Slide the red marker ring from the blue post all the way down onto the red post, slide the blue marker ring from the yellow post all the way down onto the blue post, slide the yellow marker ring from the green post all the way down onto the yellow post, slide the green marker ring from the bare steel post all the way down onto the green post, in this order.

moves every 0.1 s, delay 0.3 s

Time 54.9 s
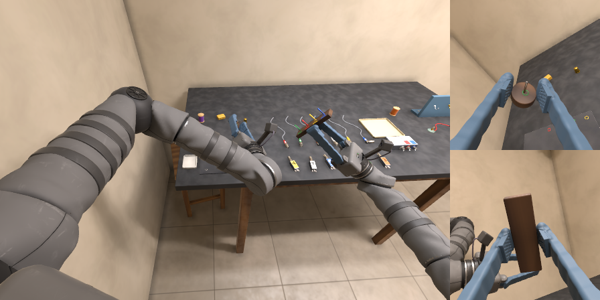C544 R564589369426446540547501588032e613611260 L515604395487506599566575505033e454557344

L547477482502520530500e512467495
L549478480502520529500e512469495
L547482480502517524500e516472493
L540487482502513518500e518477493
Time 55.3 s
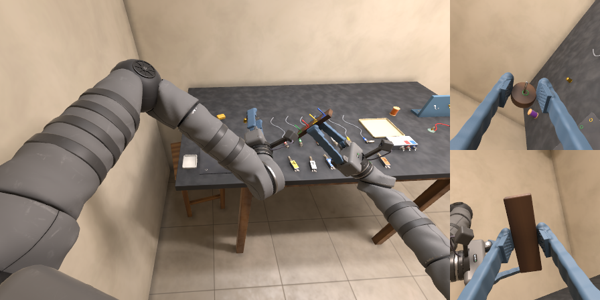C544 R564589369426446540547501588032e613611260 L527597390505502600541591496033e459546343

L527493487501508511500
hold
hold
hold
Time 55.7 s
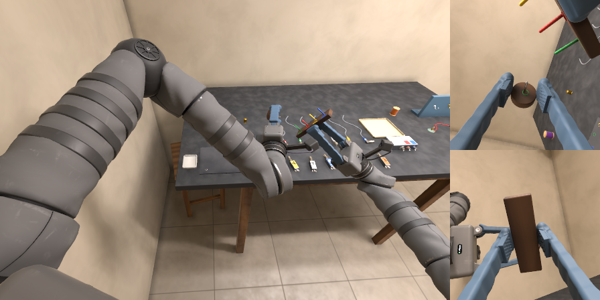C544 R564589369426446540547501588032e613611260 L542591384523504597513599493033e464538341

hold
L505501498505500505500e504511501
L509502496510500511500e509521501
L513504494514500515500e516524500
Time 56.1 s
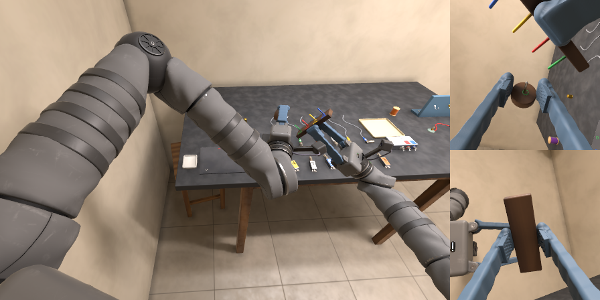C544 R564589369426446540547501588032e613611260 L546590382526505596508599493033e466536340

L513505494515500516500
L511505495513500514500
L509504496510500510500e511515498
L505502497506500506500e505512500
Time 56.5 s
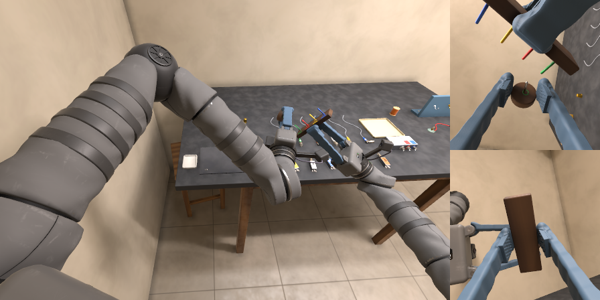C544 R564589369426446540547501588032e613611260 L549591381526497596494600505033e470542340

hold
hold
hold
hold
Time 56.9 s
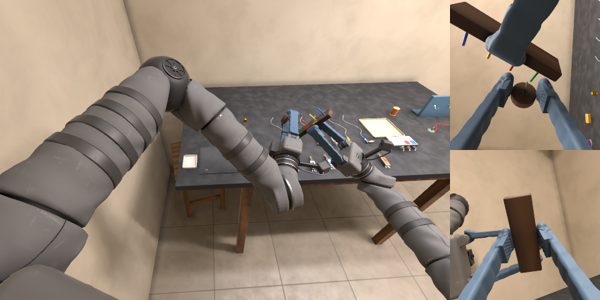C544 R564589369426446540547501588032e613611260 L551592380527491596486598514033e473545340

L501500499503500505500e498507501
L501499498508500509500e498512501
L501498498513500514500e498515501
L501497499516500517500e497517502
L501496499517500519500e495518502
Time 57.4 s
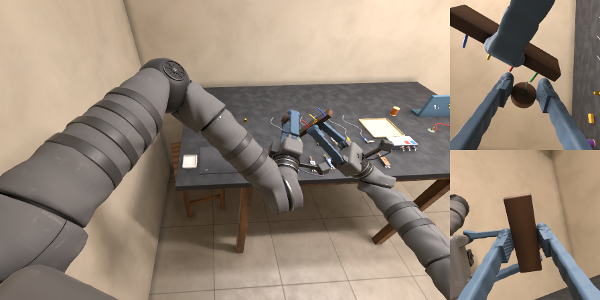C544 R564589369426446540547501588032e613611260 L551592379527489596483597516033e473546340

L501497498517500518500e493518502
L501497499513500513500e494512502
Le497507501
hold
